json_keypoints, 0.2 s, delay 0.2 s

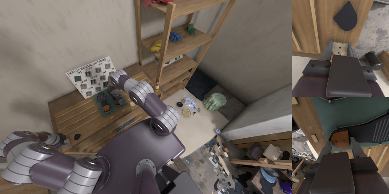R 518 -69 65, -1 0 -100, 100 1 -1, 63. L 432 460 26, 0 0 -100, -100 3 0, 47. Base. Camera -1 -22 910, 41 -29 -86, -56 -83 1
{"right": {"points": [518.7, -68.9, 184.6, 476.0, -69.5, 65.0, 559.5, -68.4, 64.3]}, "left": {"points": [431.9, 459.5, 146.3, 398.1, 461.0, 26.3, 465.2, 459.2, 26.2]}, "base": [0.0, 0.0, 0.000]}

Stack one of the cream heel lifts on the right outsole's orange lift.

{"right": {"points": [515.3, -72.5, 200.9, 472.5, -71.2, 81.3, 555.9, -74.4, 80.5]}, "left": {"points": [432.8, 453.3, 169.6, 403.8, 453.9, 49.7, 461.0, 453.4, 49.6]}}
